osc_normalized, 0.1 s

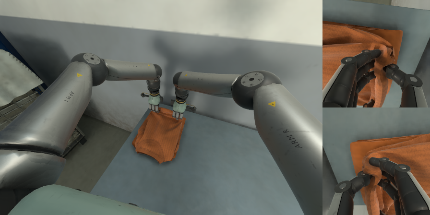R 642 8 112, 4 -1 -100, -98 18 -4, 3, tips 0 -11 144, 23 -4 143, 0 10 147, -23 0 146. L 669 168 116, 5 -2 -100, 98 -17 5, 5, tips 0 17 144, 23 0 145, 0 -6 147, -23 0 145. Base. Head 12 45. Camera 137 18 692, 69 15 -71, 21 -98 0

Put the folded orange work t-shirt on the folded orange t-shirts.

[0.022, -0.005, -0.020, 0.002, 0.004, -0.001, 1.00, 0.000, 0.000, 0.000, 0.000, 0.000, 0.000, 0.000, 0.000, 0.000, 0.000, 0.000, 0.000, 0.023, -0.006, -0.021, -0.004, 0.018, 0.000, 1.00, 0.000, 0.000, 0.000, 0.000, 0.000, 0.000, 0.000, 0.000, 0.000, 0.000, 0.000, 0.000, 0.000, 0.000, 0.000, 0.000, 0.000]
